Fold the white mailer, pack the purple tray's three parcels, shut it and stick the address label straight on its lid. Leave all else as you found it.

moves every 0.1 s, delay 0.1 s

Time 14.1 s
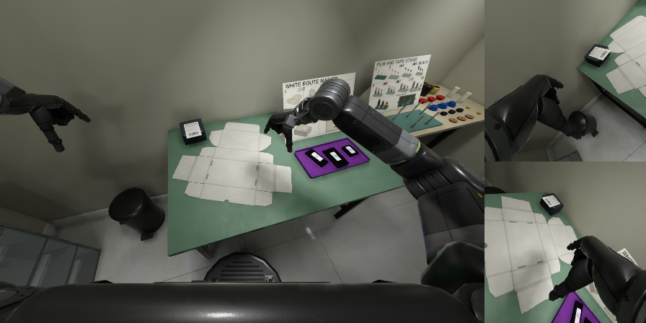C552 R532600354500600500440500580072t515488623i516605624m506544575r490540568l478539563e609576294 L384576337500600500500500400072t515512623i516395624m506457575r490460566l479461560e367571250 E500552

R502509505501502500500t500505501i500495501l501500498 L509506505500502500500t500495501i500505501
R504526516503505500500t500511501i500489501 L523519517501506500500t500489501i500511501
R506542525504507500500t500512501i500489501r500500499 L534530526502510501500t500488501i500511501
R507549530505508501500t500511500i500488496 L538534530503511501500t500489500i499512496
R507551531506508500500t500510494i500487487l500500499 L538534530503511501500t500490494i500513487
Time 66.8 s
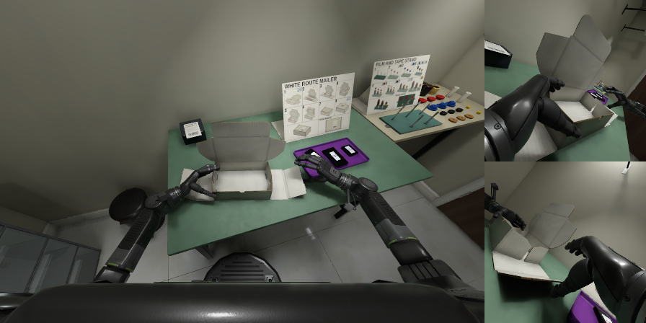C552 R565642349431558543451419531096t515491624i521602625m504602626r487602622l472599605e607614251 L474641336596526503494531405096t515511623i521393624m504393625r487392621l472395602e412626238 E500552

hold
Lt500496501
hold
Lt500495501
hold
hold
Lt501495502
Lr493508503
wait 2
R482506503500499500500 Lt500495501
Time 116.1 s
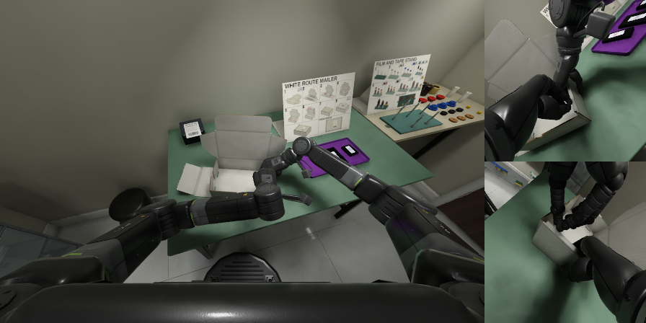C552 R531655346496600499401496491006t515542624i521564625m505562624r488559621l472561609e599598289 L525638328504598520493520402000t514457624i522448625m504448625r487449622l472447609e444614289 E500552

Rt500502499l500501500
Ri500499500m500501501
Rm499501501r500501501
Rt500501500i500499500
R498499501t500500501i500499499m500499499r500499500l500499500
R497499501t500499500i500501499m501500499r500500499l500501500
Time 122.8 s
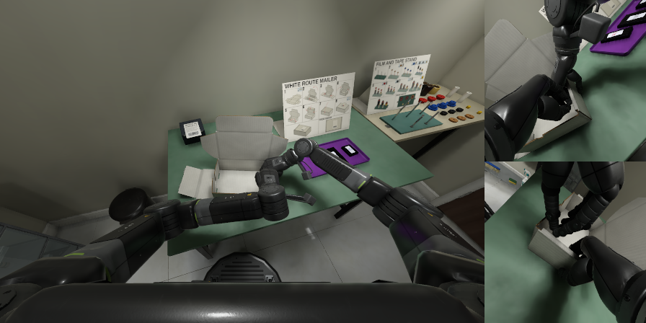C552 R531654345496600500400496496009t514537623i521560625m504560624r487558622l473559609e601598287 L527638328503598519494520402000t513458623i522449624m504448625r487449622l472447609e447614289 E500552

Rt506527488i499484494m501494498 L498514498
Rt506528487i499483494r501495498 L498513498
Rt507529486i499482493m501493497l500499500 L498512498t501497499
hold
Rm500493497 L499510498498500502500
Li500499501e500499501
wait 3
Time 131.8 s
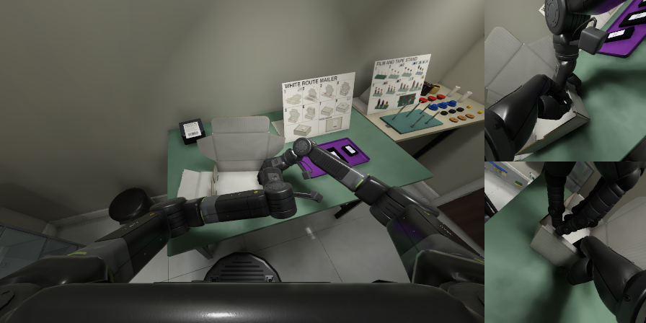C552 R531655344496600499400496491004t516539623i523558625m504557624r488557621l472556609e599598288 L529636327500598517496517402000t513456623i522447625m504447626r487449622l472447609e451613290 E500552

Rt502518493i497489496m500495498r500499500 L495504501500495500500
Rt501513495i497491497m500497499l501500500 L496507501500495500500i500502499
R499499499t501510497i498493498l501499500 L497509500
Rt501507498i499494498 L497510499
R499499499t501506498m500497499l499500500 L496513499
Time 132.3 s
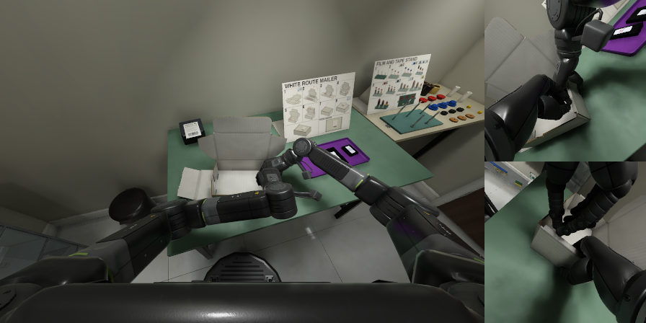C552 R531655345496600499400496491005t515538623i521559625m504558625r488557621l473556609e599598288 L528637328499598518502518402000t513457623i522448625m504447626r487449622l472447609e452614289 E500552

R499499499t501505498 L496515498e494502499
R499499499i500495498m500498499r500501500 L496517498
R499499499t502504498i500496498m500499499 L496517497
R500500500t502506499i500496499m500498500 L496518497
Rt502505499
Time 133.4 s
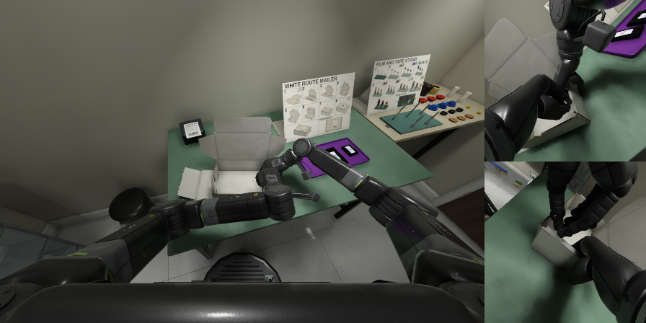C552 R531656345496600499400496491006t515537624i521558625m504557625r488557621l472556609e599598288 L528638329501598520502520402000t513456623i521448625m504447626r487449622l472447609e451614289 E500552

Ri500501500m500501500r500501500l500501500
Rt500498500i500502500m500502500r500502500l500502500
Rt500498500i500503500m500503500r500503500l500503500
Rt500497500i500503500m500503500r500504500l500504500
Rt500494500i500505500m500506500r500506500l500510500
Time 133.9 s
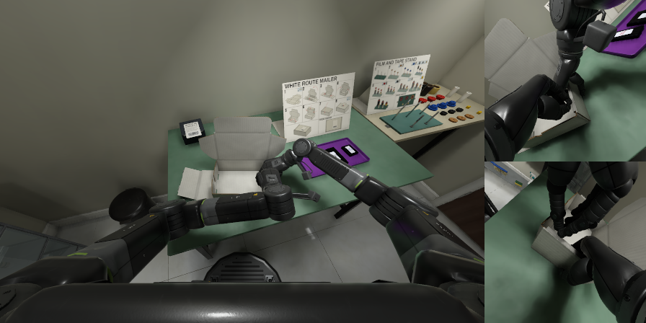C552 R531656345496600499400496491011t515535624i521561626m504559626r488559621l472558609e599598288 L528638329501598520502520402000t514456623i521448625m504447626r487449622l472447609e451614290 E500552

R499500501r500505500l500508500
Rr500504501l500507500
Rt500498501
hold
hold
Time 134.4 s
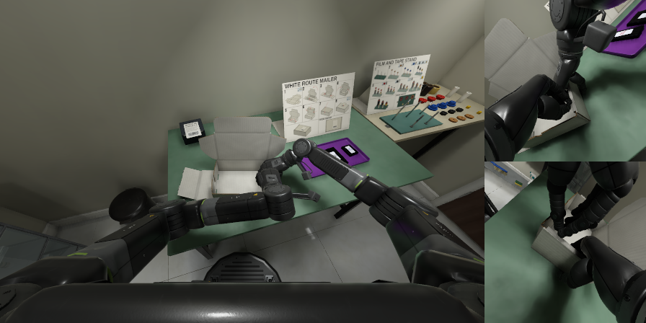C552 R531656345496600499400496491022t514528624i521566626m504565626r488566622l472568609e599598288 L528638329501598520502520402000t514456623i521448625m504447626r487449622l472447609e451614290 E500552

R499499501
R498498501
hold
R499499501
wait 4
R500500502
R501500503
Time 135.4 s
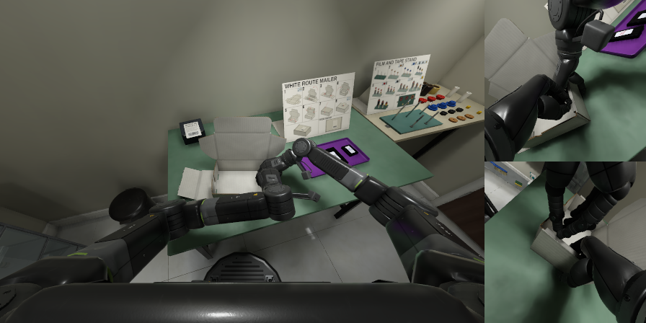C552 R531655345496600499400496491023t514528625i521566626m504565626r488566622l472568609e599598288 L528638329501598520502520402000t514456623i522448625m504447626r487449622l472447609e451614290 E500552

R500500502
hold
hold
R499490504
R499480506500500499500
R499471507501502496500
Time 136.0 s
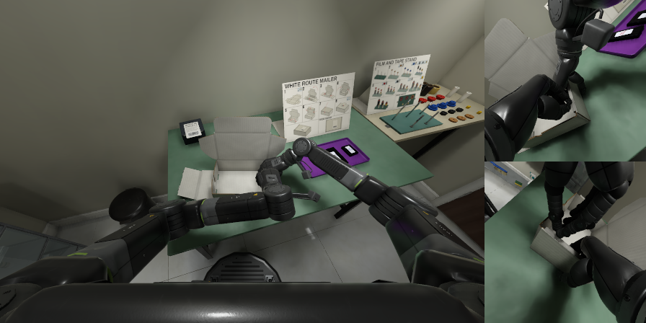C552 R531655345496600499400496491023t514528625i521566626m504565626r488566622l472568609e599598289 L528638329501598520502520402000t514456623i521448625m504447626r487449622l472447609e451614290 E500552

R498469505500503492500
R497467505500504490500
R498467504500504490500e501480513
R502473503500503492500e503482510 Lt501497499
R507481503500502494500
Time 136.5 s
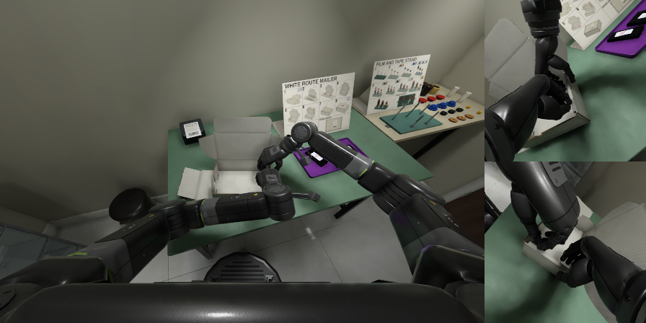C552 R530639348508600500400508496023t514528625i521566626m504565626r488566622l472568609e600590294 L528638329501598520502520402000t514456623i522448625m504447626r487449622l472447609e451614290 E500552

R509493502
R508501502500501499500
R504504501
R501502501
hold
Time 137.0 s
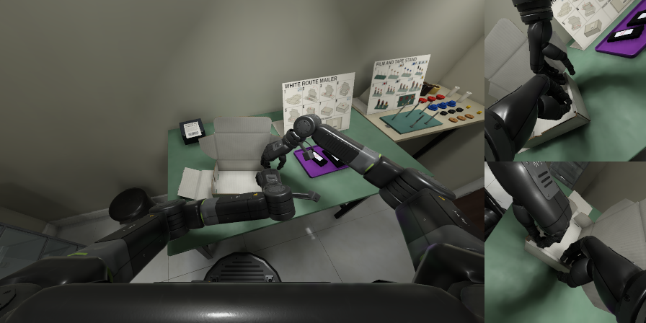C552 R534635348514599500401514499023t514528625i521566626m504565626r488566622l472568609e602587295 L528638329501598520502520402000t513456623i521448625m504447626r487449622l472447609e451614290 E500552

hold
R501501500500501500500
R502502499500503500500
R502505499
R500506500
R499508500
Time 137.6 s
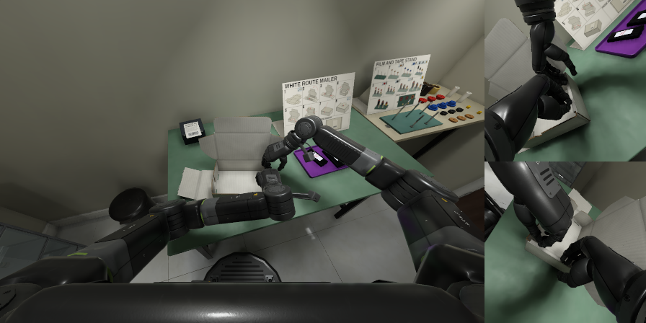C552 R535636348514599500401514501023t514528625i521566626m504565626r488566622l472568609e603587294 L528638329501598520502520402000t513456623i521448625m504447626r487449622l472447609e451614290 E500552

R499508501
R500510501
R501511501m500502500
R502511501i500504501
R503511501i500506502m500504501
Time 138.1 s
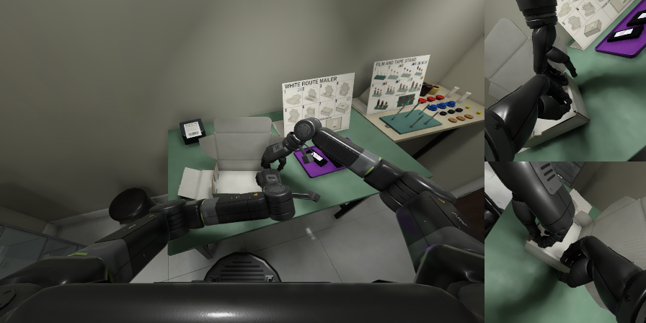C552 R534637348512599500401512501020t514528625i521562624m504563625r488566622l472568609e603588294 L528638329501598520502520402000t514456623i522447626m504447626r487449622l472447609e451614290 E500552

hold
Ri500507503m500504502
Ri499508503m500504502
Ri499509503m500505502
R502506501t501498499i499512502m500507501r500502500l500502500 Lt502497500
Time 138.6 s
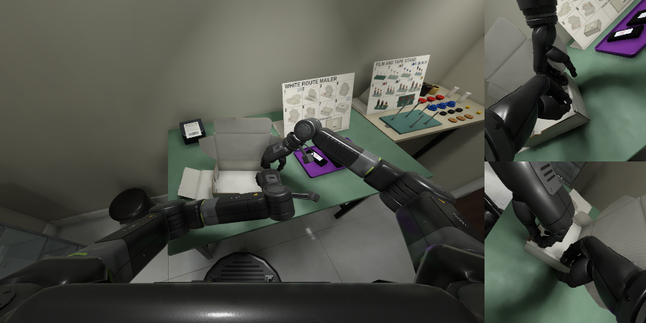C552 R534637348512599500401512501020t514528625i521562625m504565625r488566622l472568609e602588294 L528638329501598520502520402000t514456623i522447626m504447626r487449622l472447609e451614290 E500552

R501499501i500513502 Lt502496500i499504499
R497496500500499500500i500513502m500506502
R490496496500496505500t500499500i500510501m500502501
R489504495499494508500i500497499m500498499
R494518497499493509500i500493499m500496499 Lt502497498i500502499
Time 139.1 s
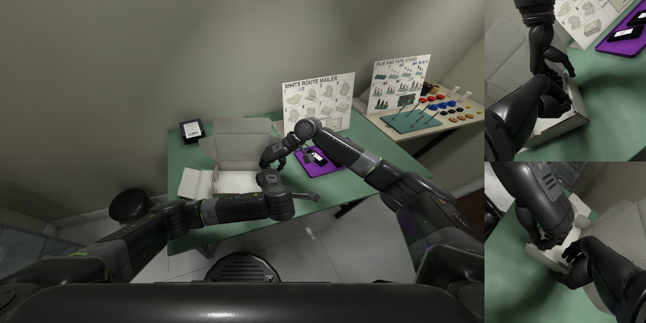C552 R532636346508600500400508498033t515526624i521576627m504572627r488568622l472570609e602588293 L528638329501598520502520402000t514456624i521448625m504447626r487449622l472447609e451614289 E500552

R499528500499494509500m500497499 L496514499497501502500
R501532501500495508500 L498509498497503502500
R501530501500496505500 L499502498t501497499
R499528500 L500494498
R499519499 L500491499499501502500
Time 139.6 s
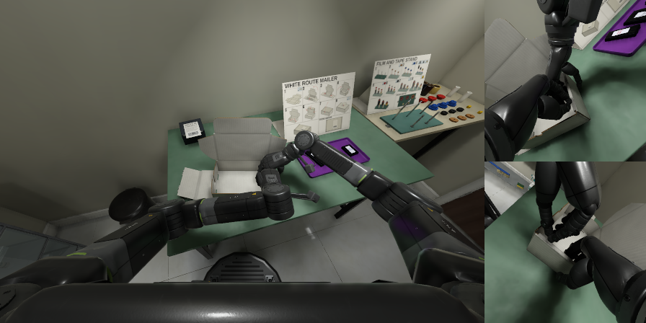C552 R531650346496600499401496489028t515526624i521568626m504568625r488568622l472570609e600595289 L528638328501598518500518402000t514456623i522447626m504447626r487449622l472447609e450614289 E500552

R499510498 L500492499
R499502499
hold
L499499499
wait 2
R499498498
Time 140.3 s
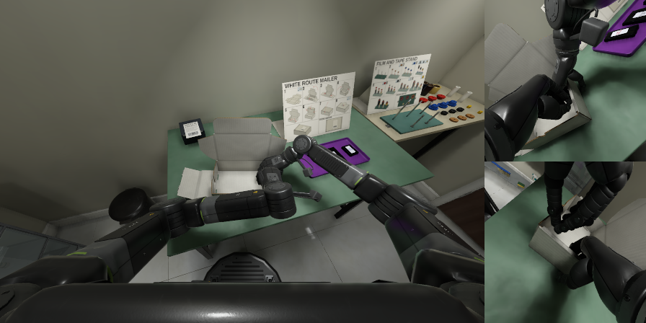C552 R531654346496600499401496489028t515526624i521568626m504568625r488568622l472570609e598597289 L528636327499598518499518402000t514456623i521447625m504447626r487449622l472447609e451613290 E500552

hold
R499499498
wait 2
R499499499
Rt500502500i500496499m500497500r500496500l500497500 L498498499t501498500i500502500r500499500
Rt500504500i500493499m500495500r500494500l500495500 L493490501501504499500t501510503i500490503m500490502r499488503l497489502
Ri500494500m500495500r500494500l500495500 L486483503501508498500t501535504i501472504m499470503r499467504l497472502
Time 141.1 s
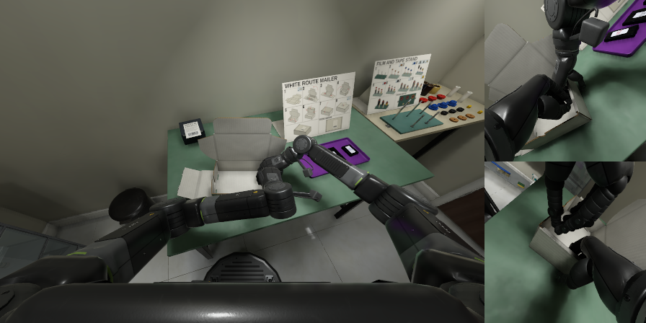C552 R531654345496600499401496489027t515526624i521568626m504568625r488568622l472570609e598597289 L528636327500598518499518402000t514456624i522447626m504447626r487449622l472447609e451613290 E500552

Rt500504500i500496500m500495500r500494500l500495500 L476484507502513498500t501549501i500454500m500458501r500454500l499460497
Rt500504500i500496500m500495500r500494500l500495500 L470490509504516497500t501541497i499463497m501462497r501465498l501468495e447491505
Ri500495500m500495500r500494500l500495500 L466495510504519497500i499478496r502482497l503479493
Rt500504500i500499500m500495500r500494499l500495500 L465496511504519497500t500509498i499484496r501491498l502489495
Rt500504500i500502500m500495500r500494499l500495500 L466496509504520496500i500493498l502495497
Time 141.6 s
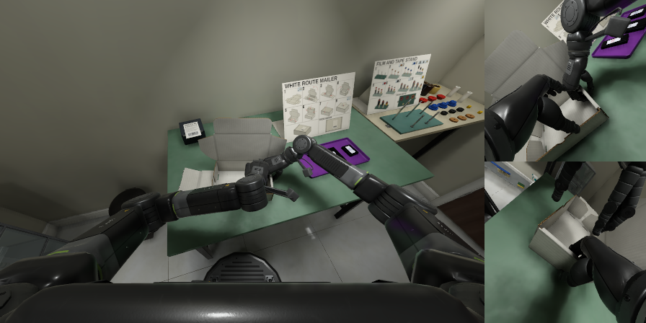C552 R531654345496600499401496489014t515532624i521560625m504560625r488558622l472562609e598597289 L519630331507598521480522404083t515503625i521407628m504403626r487404623l470406607e430609292 E500552

Rt500504500m500495500r500495500l500495500 L466496509504520496500m500499500
Rt500499500m500497500r499500500l500495500 L466496509504519497500
Rt501512496i500492498m500498498r500498499l500498500 L466495510504519497500e445469488
Rt502525489i500485495m500495496 L466495510504519496500e449465488
Rt504534484i499482493m501492495r501495498 L466496510504520496500
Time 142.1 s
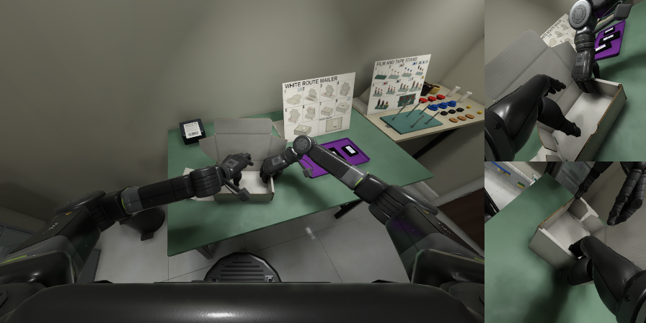C552 R531654345496600499401496489010t515534625i521561625m504555626r487553622l472555609e599597289 L503629336519595523451530418095t515509624i521400626m504398625r488397622l473402605e402599287 E500552

Rt503531485 L466497510504520496500
Ri499484493m501490495l500499500 L468496509503519497500
Rr501495498 L473496508503515497500
L480496506502512497500
L485498504501511498500
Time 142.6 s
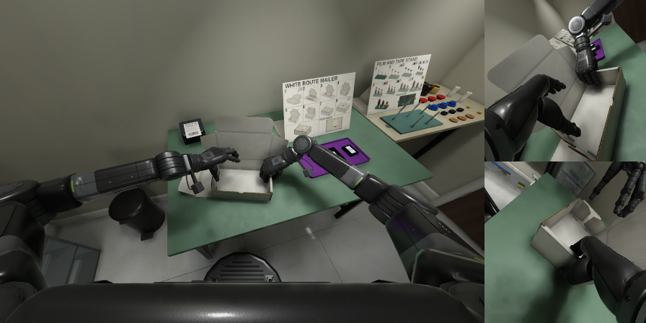C552 R531654345496600499401496488003t516538623i520557625m505555625r487552621l472554609e599597289 L487627341532593521429538441095t515509624i521400626m504398625r488397622l473402605e384579283 E500552

L487498504502510498500
L492498504502507498500
L492498504502505499500e515439526
L488498503501504500500
L485498504501504500500
